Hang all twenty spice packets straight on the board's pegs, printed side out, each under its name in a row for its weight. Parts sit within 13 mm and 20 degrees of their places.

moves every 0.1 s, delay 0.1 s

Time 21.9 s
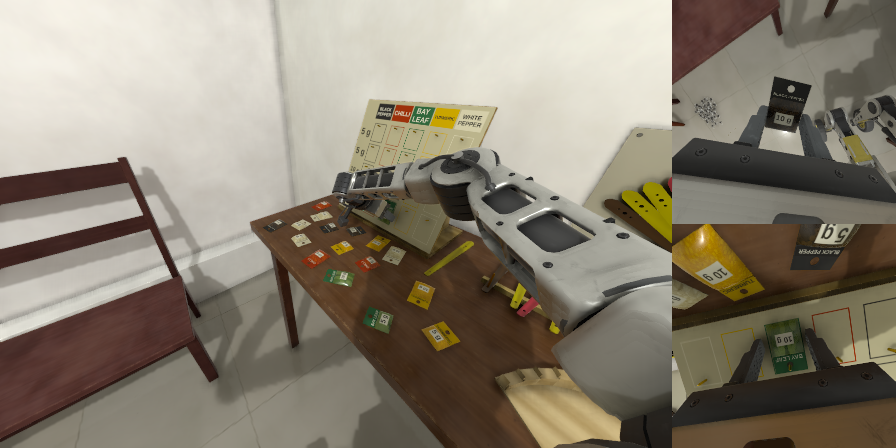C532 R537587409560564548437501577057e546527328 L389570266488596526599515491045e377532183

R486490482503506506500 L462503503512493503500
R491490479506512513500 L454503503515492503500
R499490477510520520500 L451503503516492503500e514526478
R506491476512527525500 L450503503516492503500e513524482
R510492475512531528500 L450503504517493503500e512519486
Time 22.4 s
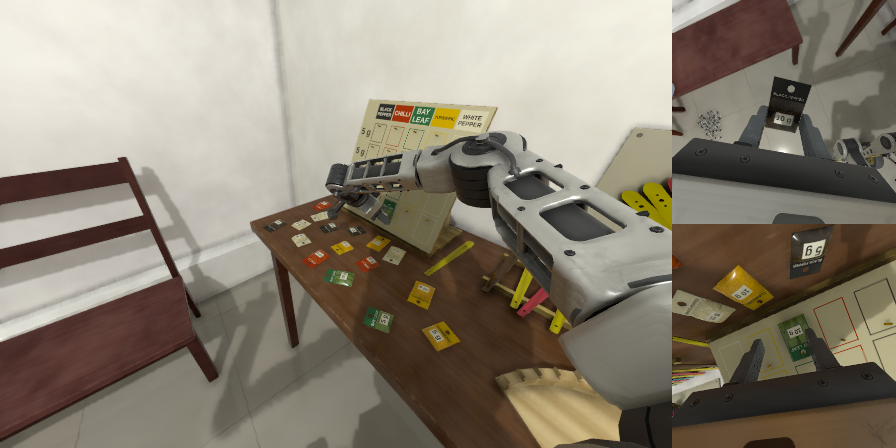C532 R533581398554573543459478589057e557521327 L366572268479585548598519509045e383545172

R511492475511534528500 L450503504517493502500e510515489
R511491475510536527500 L450503503517493501500e507512494
R511491475508537525500 L450503504518493501500
R511491475507538524500 L451503505518494501500e501499498
R511491475505539523500 L451503504518495500500e496488501
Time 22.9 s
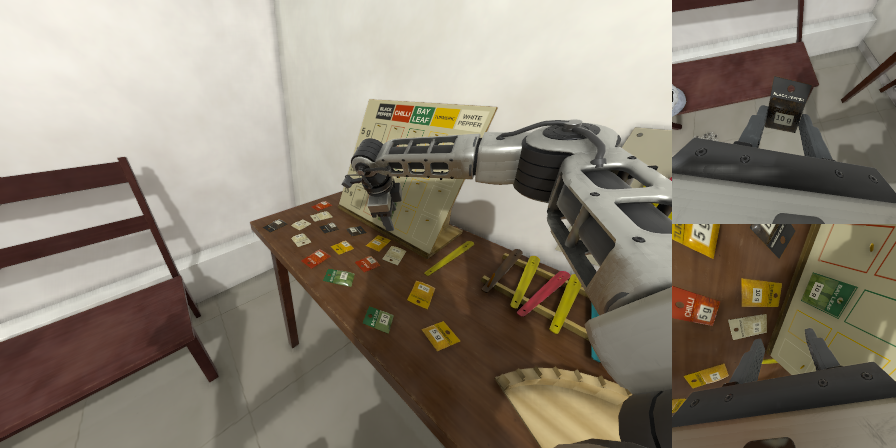C532 R539576384536589528538458583057e576519322 L338574270470565569595515528045e386549168

R510491476503539521500 L453502504517495500500e492483506
R509492478501537518500 L459501504515496500500e491484509
R507494483500529513500 L468501503512497500500e492489510
R505496489499519508500 L478501502508497500500e494495509
R503498494499511504500 L488500501504498500500e497498505
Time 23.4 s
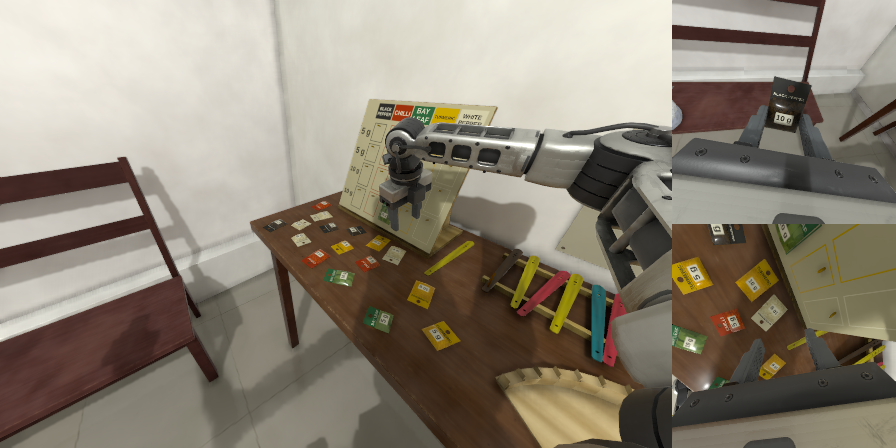C532 R544572372518597515590477538057e588520316 L316575271464545582593506537045e382543173

Le498497502
hold
hold
hold
L500500501 B500500498
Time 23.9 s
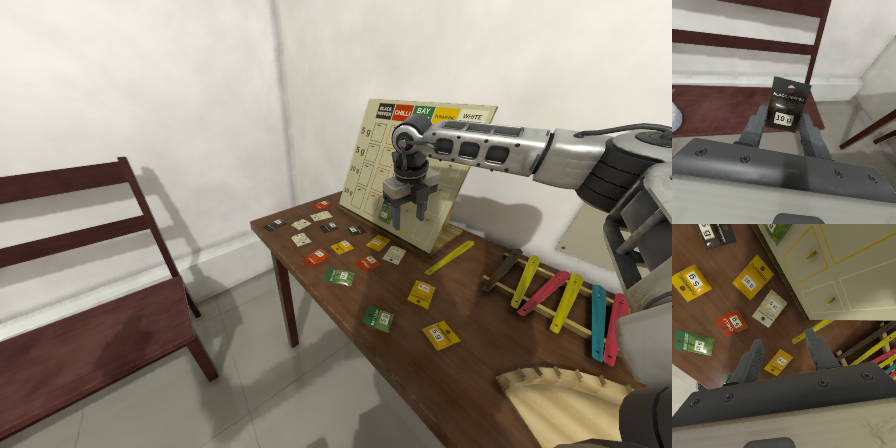C532 R544571371517598513592480532057e588520316 L314575272463543582592505538045e382542173

B500500493
B500500485
B500500477
R501500500 B500500470
L500500501 B500500463
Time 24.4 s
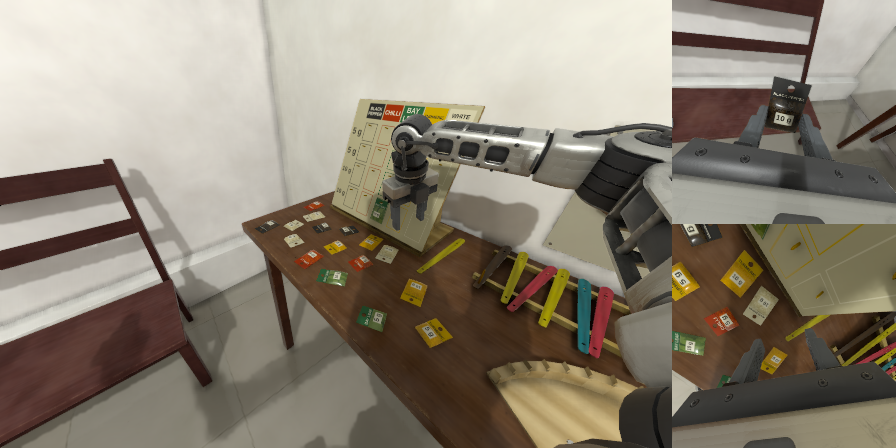C532 R544571371517598513592479533057e590520315 L314575272464543582592505538045e381542175

R501500499 B500500456
B500500449
R501500500 L501499501 B500500443
B500500438
B500500433
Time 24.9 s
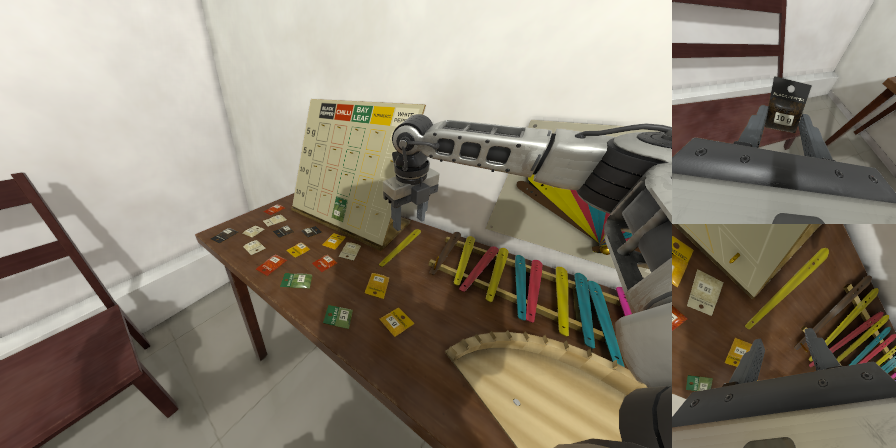C532 R545571371517598513592479533057e591520313 L314575272464544582592505538045e381541176

L500500500 B500500429
B500500426
L500500500 B500500423
R501500500 B500500421
B500500419
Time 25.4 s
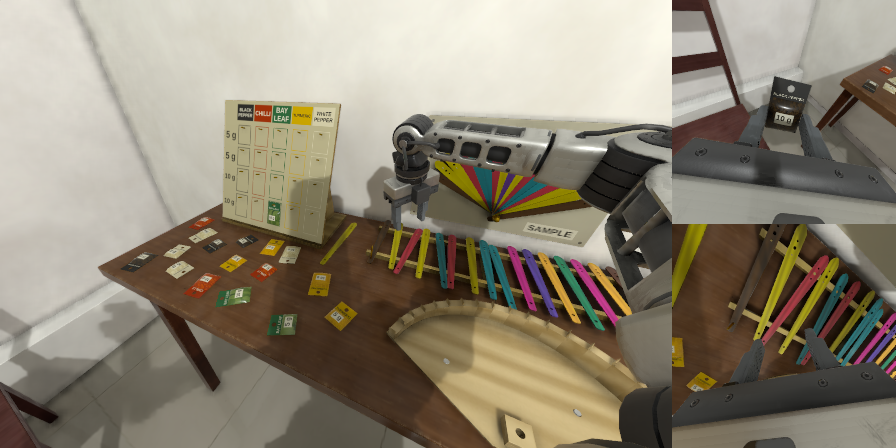C532 R545571371517598513592480533057e592520313 L314575273464544582592505538045e380541177

B500500418
B500500419
B500500420
B500500422
B500500424
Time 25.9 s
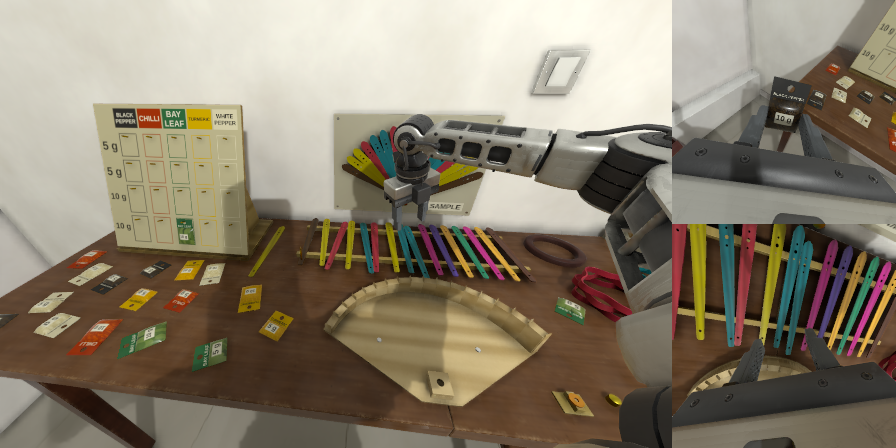C532 R545571371517598513592480533057e592520313 L314575273463544582592505538045e380541177

B500500427
B500500431
B500500435
R499500500 B500500440
B500500446
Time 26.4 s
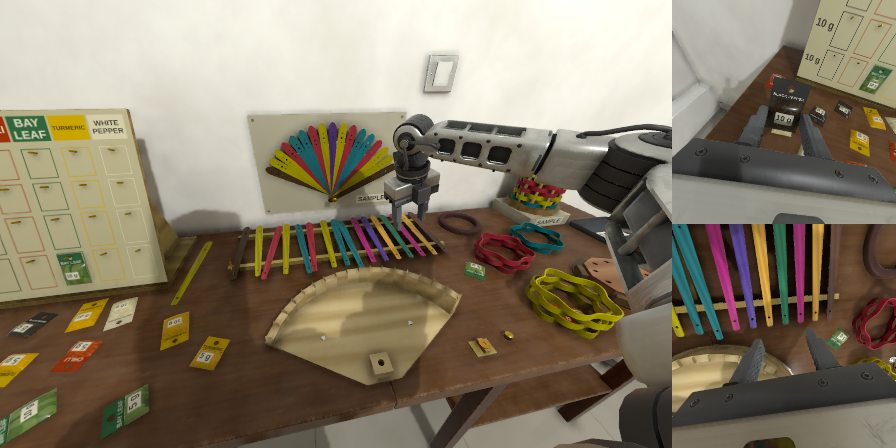C532 R545571371517598513592480533057e591520313 L314575273463544582592505538045e381541176

L500500499 B500500453
B500500459
L500500499 B500500466
R499500500 B500500473
L500500499 B500500481
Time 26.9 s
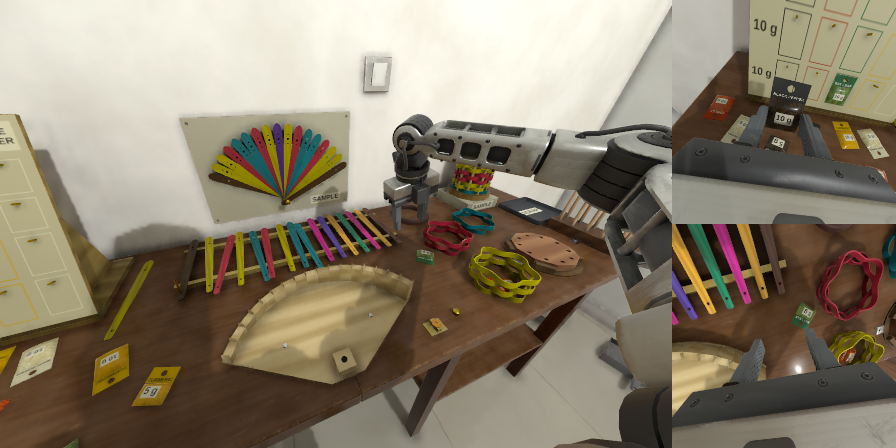C532 R545571371517598513592480533057e589520315 L314575272463544582592505538045e381541174

B500500489
R499500500 L499500498
L499500499
hold
hold
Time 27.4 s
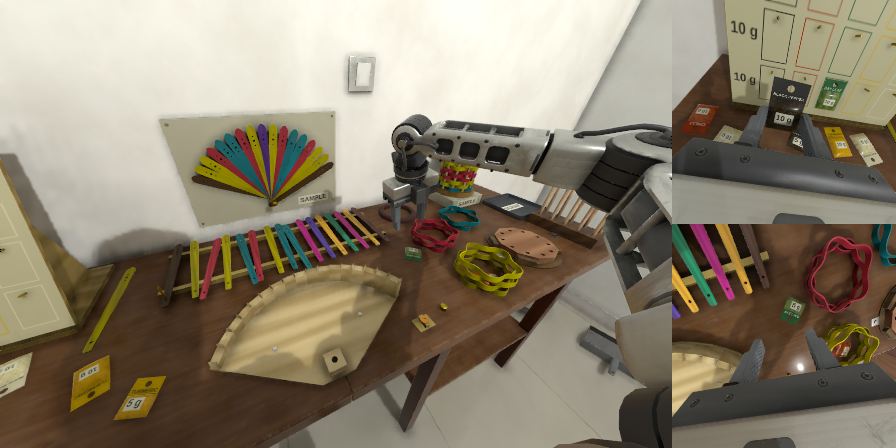C532 R544571371517598513592479533057e588520316 L314575272464544582592505538045e382542173

R501501501500501500500 L499500501
R504503503500506502500 L496503504501500500500
R507506506499511505500 L492506508502500500500
R508507507499513506500 L491507509503500500500
R508507506499513505500 L490506508503499500500
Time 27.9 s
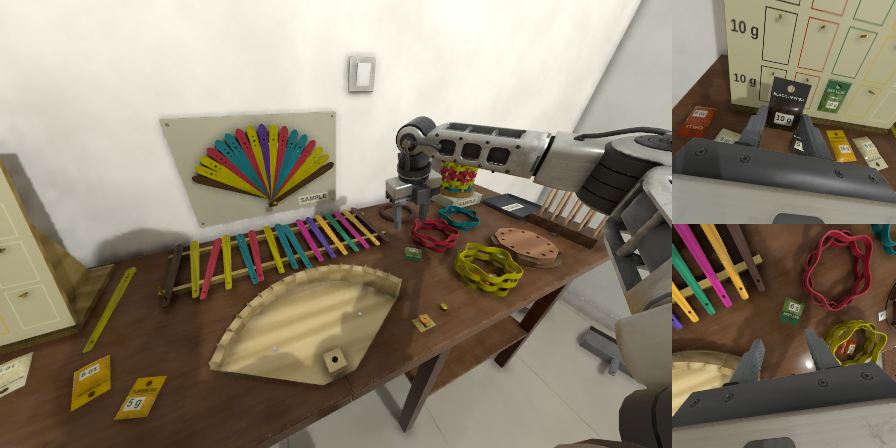C532 R547574373513599510597485520057e589521315 L311577275464541584592504538045e380540177

R508507506499513504500 L490506507502499500500
R508507507498513504500 L490506507502499500500
R508507506498513504500 L491507508
R508507506499513504500 L490506509502499500500
R509510508498515505500 L487507511503499500500
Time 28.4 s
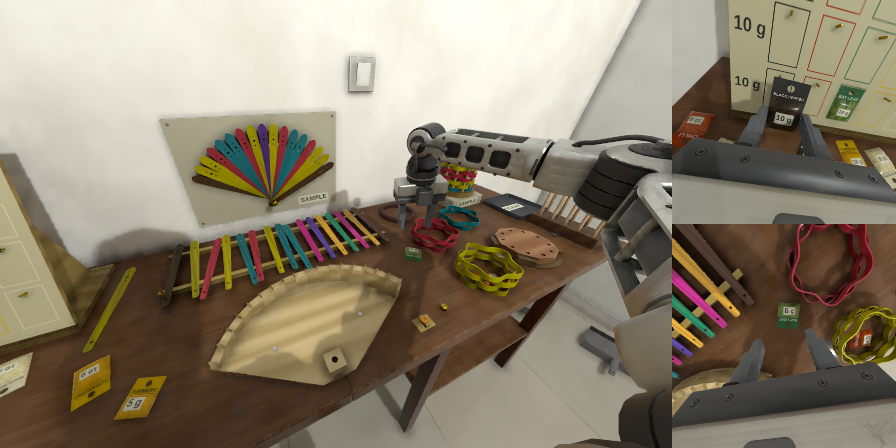C532 R551577377507600505600493495057e589524316 L306580279462538584592502540045e375532187

R511513510497519506500 L484509514504499500500
R510513509497517505500 L486509515
R506509505498510503500 L491506510502499500500
R502505502500504501500 L496502505
L499501501501500500500
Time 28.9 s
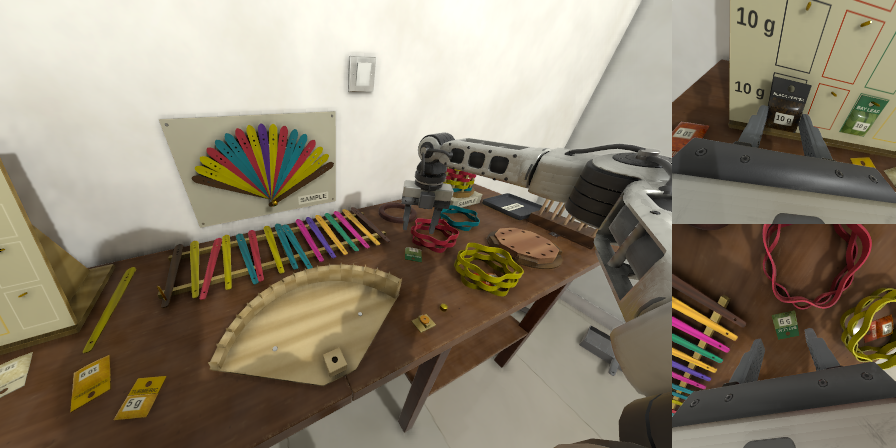C532 R555583380500600500596500471057e589526316 L300584285461535586591500541045e373533199

R501500500500500500500 L500500500
hold
hold
R500507499 L498502503
R501514499 L495503507499500500500
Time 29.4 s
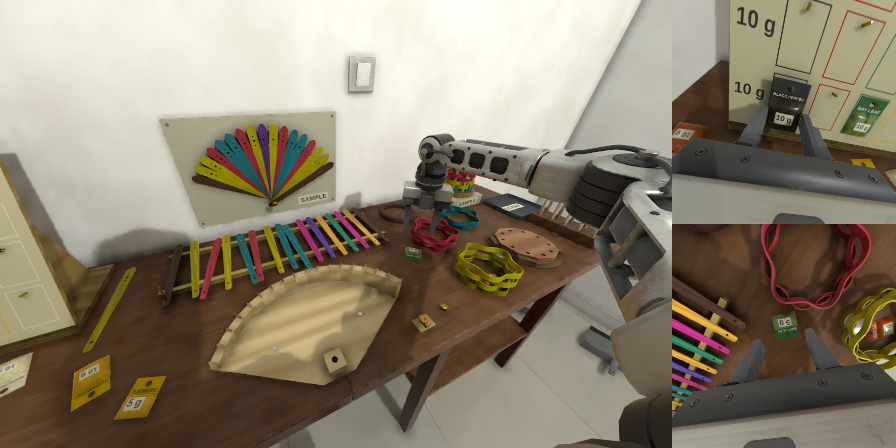C532 R555584380500600500596500471057e589527317 L300585286462534586591500541045e373533200

R501519500 L495504511
R500522500e500504500 L495505511e499508514
R500524500 L496504509e500508510
R500522500 L497504506e501506507
R500520500
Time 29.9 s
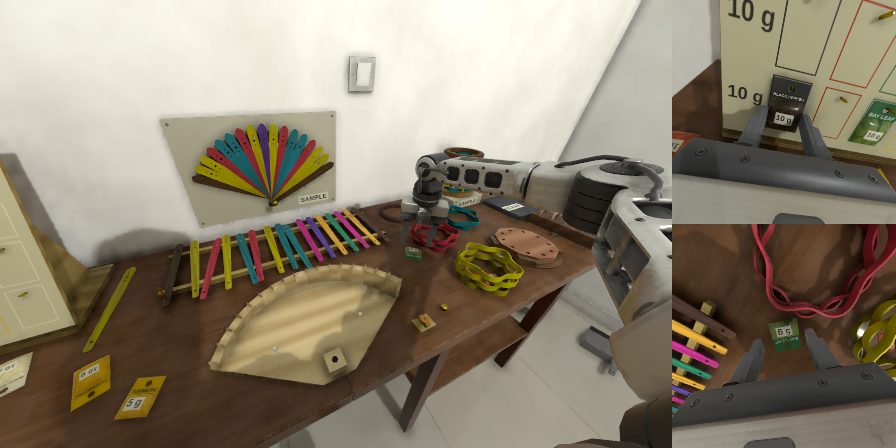C532 R556596380500600500596500471057e588530317 L297587291462535586591500541045e372536207

R500516500 L500501501
R500512500
R500507500
hold
hold
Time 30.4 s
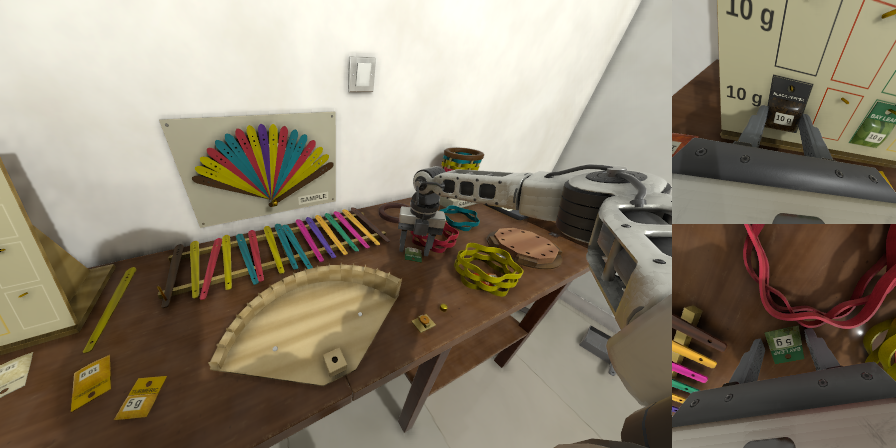C532 R555602380500600500596500471057e588532317 L297587291462535586591500541045e372536207

R500500500
hold
R500500500500500500484 L500500500500500500513
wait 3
R500499500 L500500499
R500494500 L502498495
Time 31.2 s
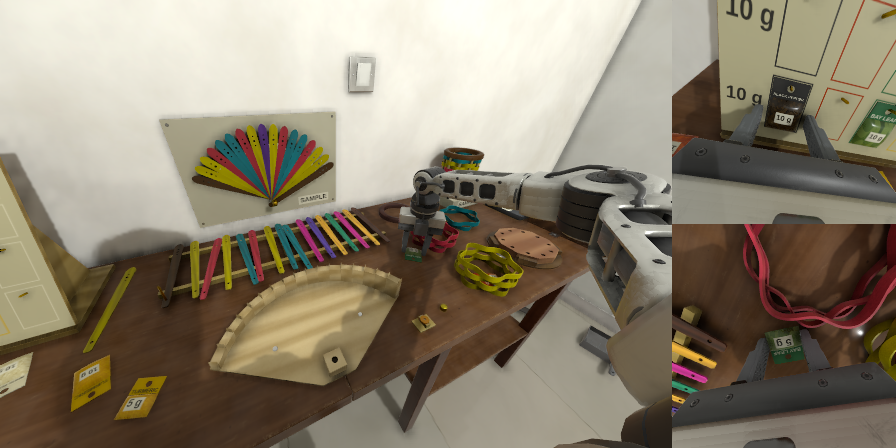C532 R555602380500600500596500471044e588532317 L297587291462535586591500541058e372536207

R500488500 L504496491
R500478500 L510492485499500499500
R500471500 L515490482497501499500e504493465
R500476499 L516490488496501500500e505496471
R500485499 L514493497495501500500
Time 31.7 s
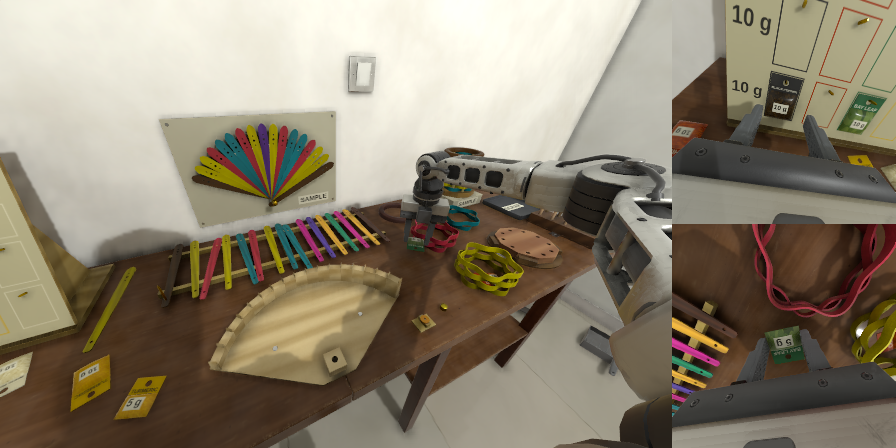C532 R555590380500600500596500471044e589528317 L303583284462538584592501540058e374533194

R500489500 L513494502495501500500
R500490499 L512495501495501499500
R499490498500499500500 L512495500495501499500
R499490499 L513495500495501500500
R500489499 L513495501495501500500
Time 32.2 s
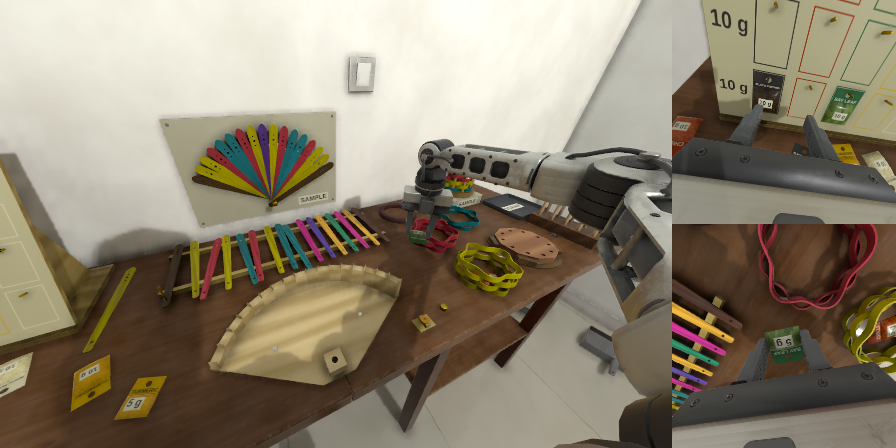C532 R555584379500600500596500472044e589526316 L310580284464546581592505538058e375531188

R499490496501498500500 L515494503494501499500
R498492492502497501500 L517494504493502499500
R497493490502496501500 L518493504492502499500
R497493490501496500500 L518493504491501499500
R497492490501496500500 L517493504492501499500
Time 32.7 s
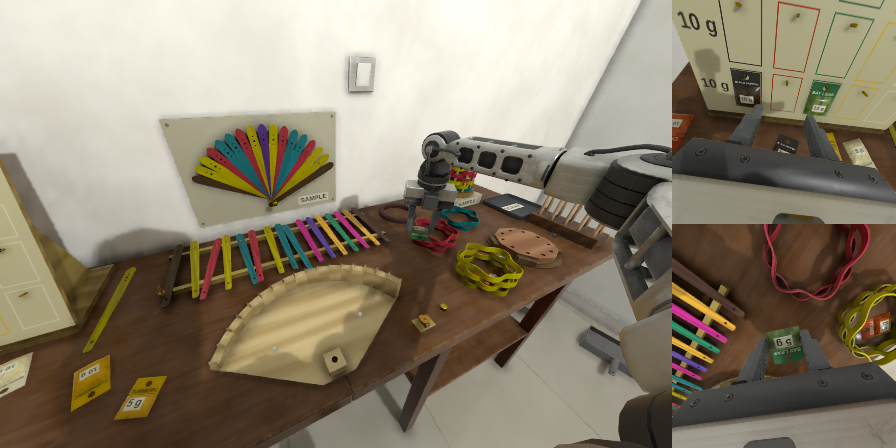C532 R554580375499600503597501478044e593525313 L320576286467558575593508535058e376532185

R497492490501496501500 L518493505492502499500
R495492479503492501500 L528490508488503499500
R490491461506485502500 L544483512481505498500
R486489448508480502500 L555478514477507497500e494483523
R485488443509478501500 L559478515476508496500e494483532
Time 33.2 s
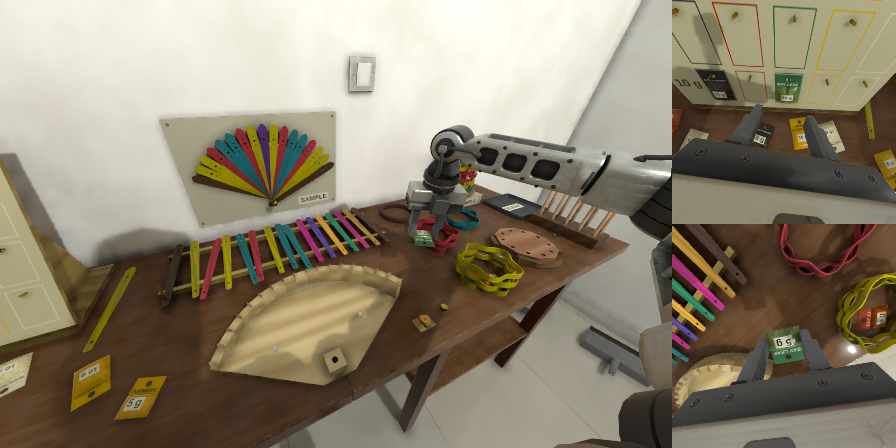C532 R549575359495599511600505500044e604527303 L338568291474577559596514525058e374526190

R485489445509478501500 L561481516475509494500
R486491450508480500500 L556479516478508494500
R489493459506484500500 L544483511482507495500
R492495472504489500500 L529490507488505497500
R495498485502494500500 L515495504494502498500
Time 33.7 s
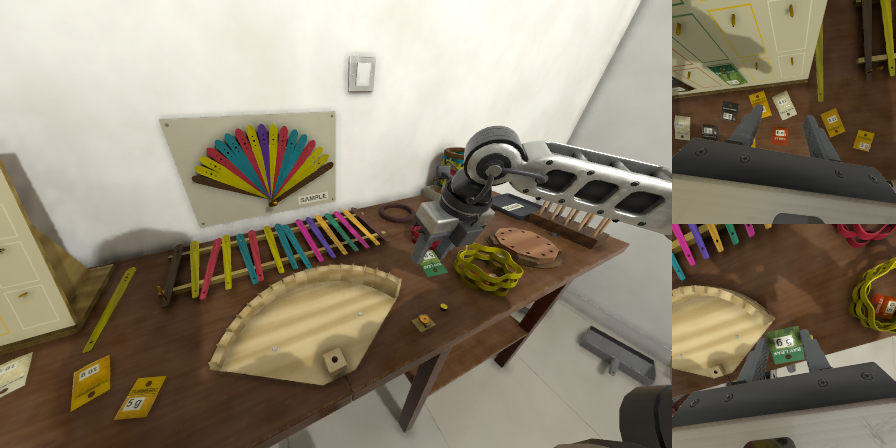C532 R543570335490597523594502533044e613530291 L365559298487595529599512507058e374513210

R498499494 L505498502
hold
L500500500
hold
B500500499
B500500494
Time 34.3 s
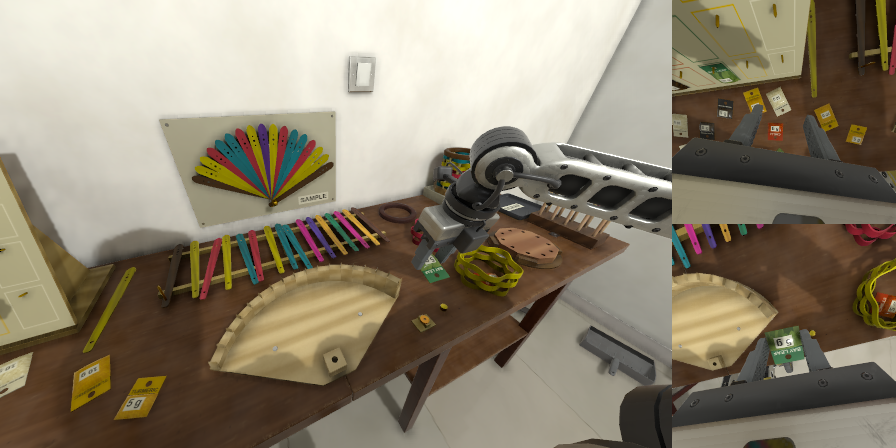C532 R543570333489597524594502535044e613530291 L366559298488595527599511506058e375513212

B500500487
B500500480
B500500474
L500500501500501500500 B500500467
R501500500 B500500461
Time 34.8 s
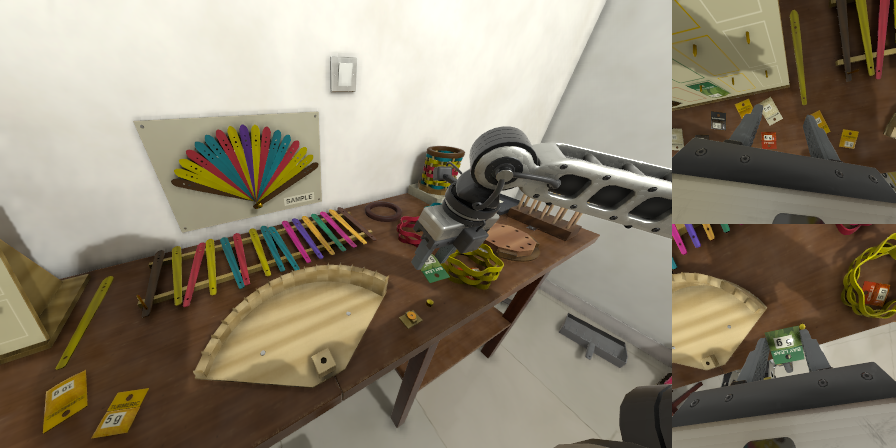C532 R543570333489597523594502535044e613530291 L366559299488595527599511506058e375513212

B500500455
B500500449
B500500444
L501500500 B500500440
B500500435
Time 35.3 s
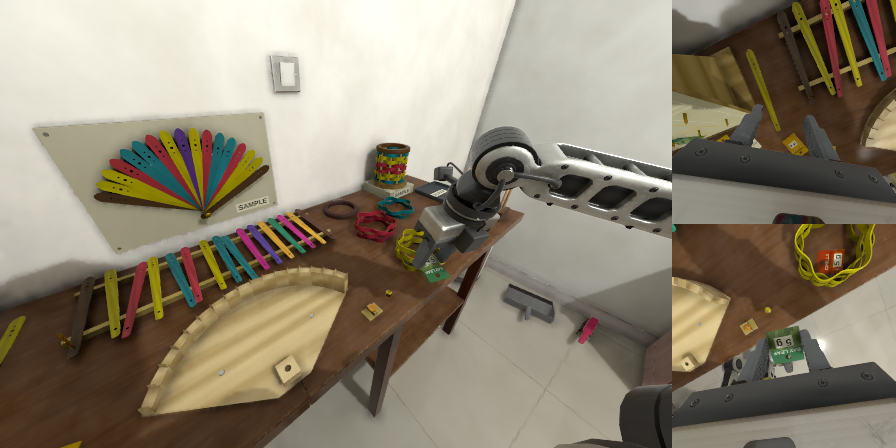C532 R543570333489597523594502535044e613531291 L366559299488595527599511505058e375513212

B500500431
R501500500 L500500501 B500500428
B500500425
B500500422
B500500420
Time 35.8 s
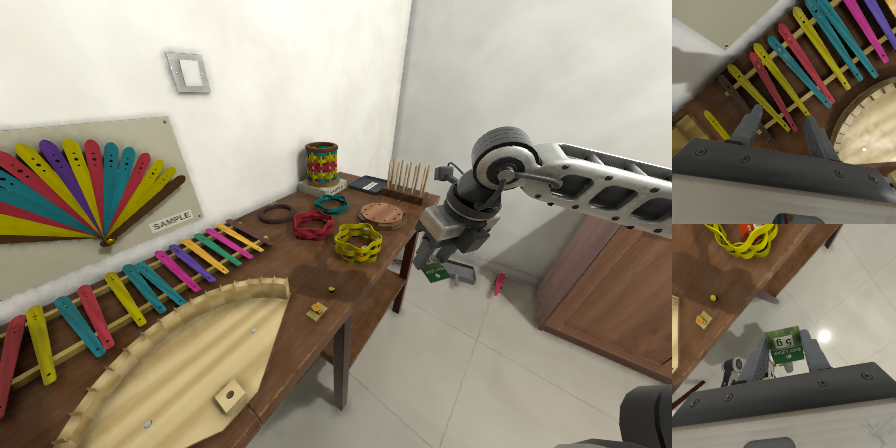C532 R543570333489597523594502535044e613531290 L366559299488595527599511505058e375512212

B500500419
B500500418
B500500417
B500500417
B500500419
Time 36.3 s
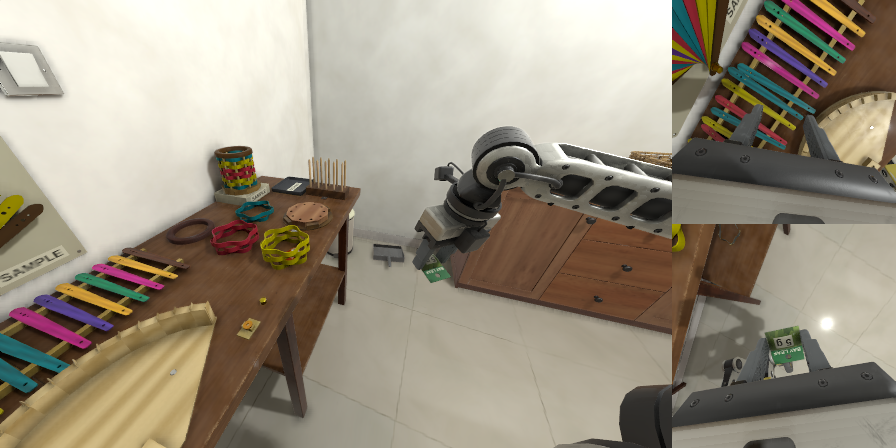C532 R543570333489597523594502535044e613531290 L366559299488595527599511505058e375512212

B500500421
B500500422
B500500424
B500500427
R500500500500500499500 B500500431
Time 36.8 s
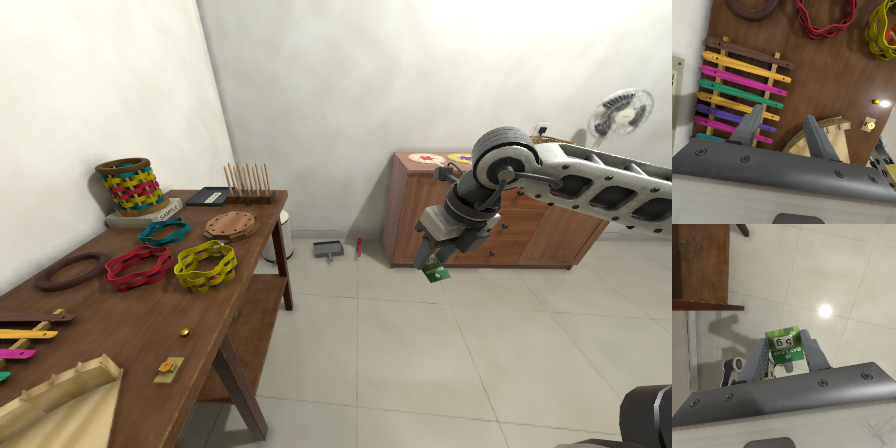C532 R543570333489597523594502535044e613531290 L366559299488595527599511505058e375512212

B500500435
B500500440
B500500444
R499500500 B500500449
B500500455
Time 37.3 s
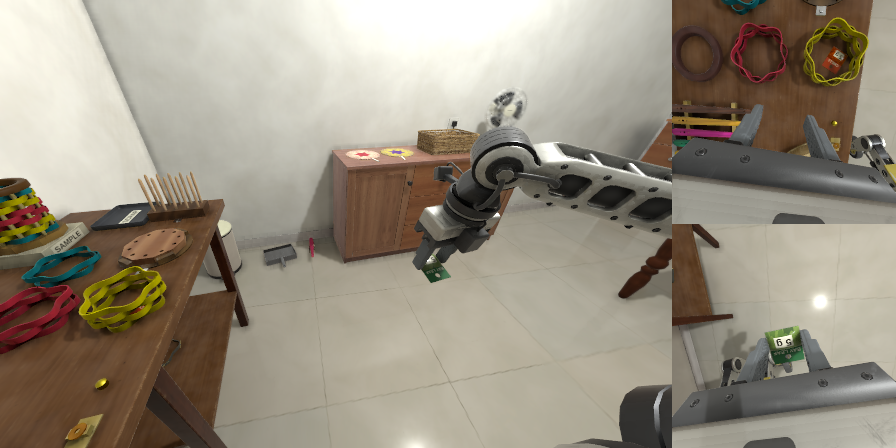C532 R543570333490597524594502535044e613530291 L366559299488595527599511505058e375512212

L500500499 B500500461
B500500467
L499499499 B500500474
B500500480
R499500500 B500500486
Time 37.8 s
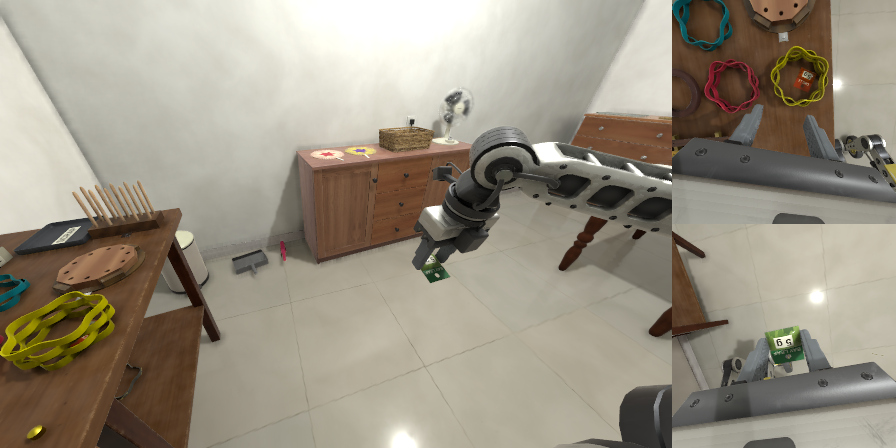C532 R543570333490597524594502535044e613530291 L366559299488595527599511505058e375513212

L500500499 B500500493
hold
hold
hold
hold
L502507507497501499500
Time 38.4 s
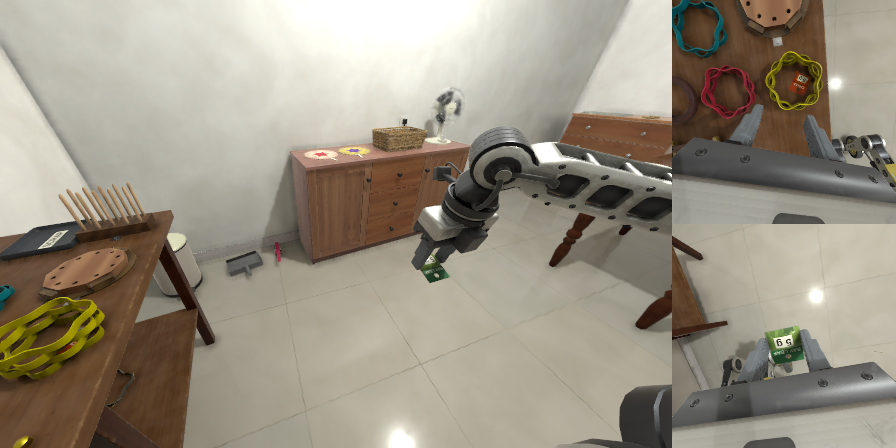C532 R543570333490597523594501535044e613530291 L366559298488595528599511505058e375513211

L504517515493503498500
L508530527489506497500
L510539535485507495500
L510541535485507495500
L509537528488506495500
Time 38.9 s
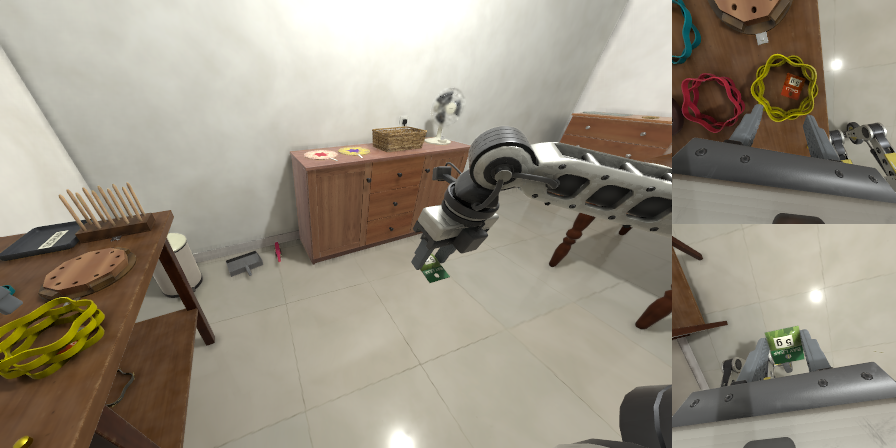C532 R543570333490597524594501535044e613530291 L370573311496600509600504495058e380514238

L506525516494504497500
L502514507498502499500
L499505502
hold
L500500500
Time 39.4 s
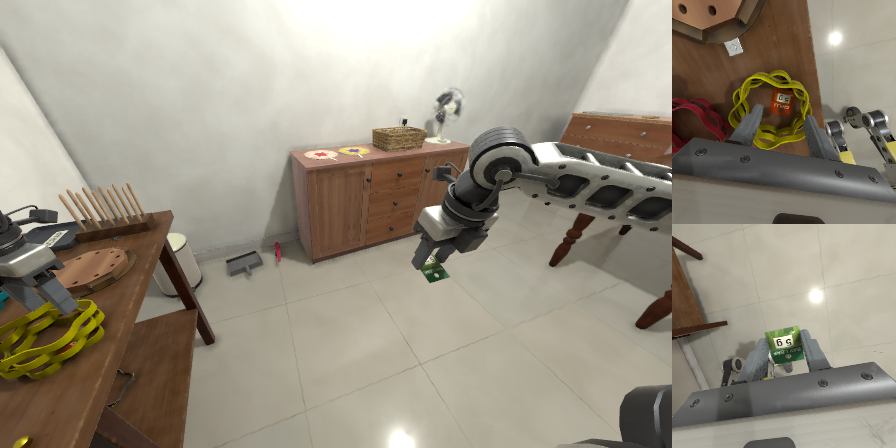C532 R543570333490597524594501535044e613530291 L372583318500600500599500489058e384519247

hold
L500500500500500500460
L500500500500500500460
L500501500500500500460
L500501500500500500483
hold
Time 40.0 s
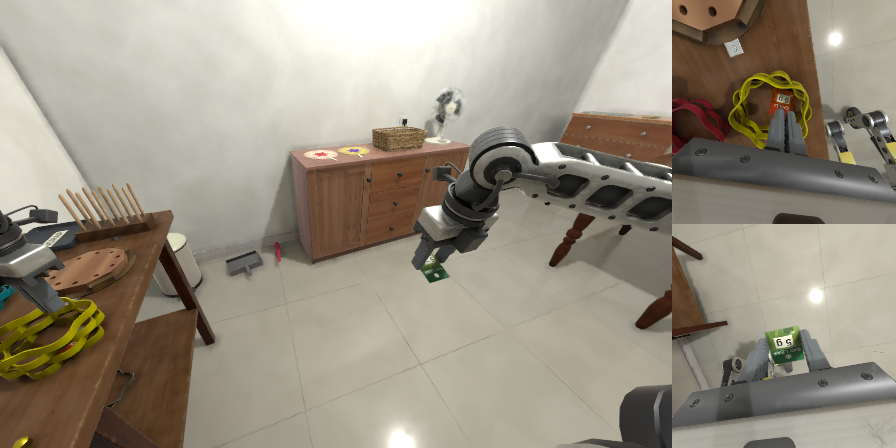C532 R543570333490597523594501535044e613530291 L372583318500600500599500489000e384519247

hold
L500501500
L500510499499500500500
L500521499
L500530500
L500532500
